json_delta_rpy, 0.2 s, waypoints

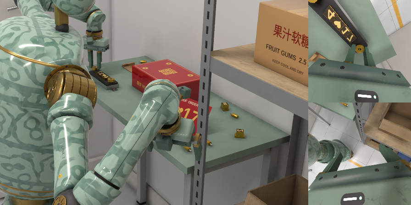R 324 -387 980, 32 43 -84, 80 -60 0, 110. L 332 607 850, -1 0 -100, -80 60 1, 25. Base. Camera -57 -1398 1581, 28 87 -40, 95 -30 2

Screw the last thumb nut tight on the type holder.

{"right": {"position": {"x": -0.1, "y": 0.2, "z": -0.2}}, "left": {"position": {"x": -0.6, "y": -0.4, "z": -1.3}, "rotation": {"roll": 0.0, "pitch": 0.1, "yaw": 27.8}, "grip": 0.34}, "base": {"forward": -0.2, "left": 0.7, "turn_left": 0.0}}
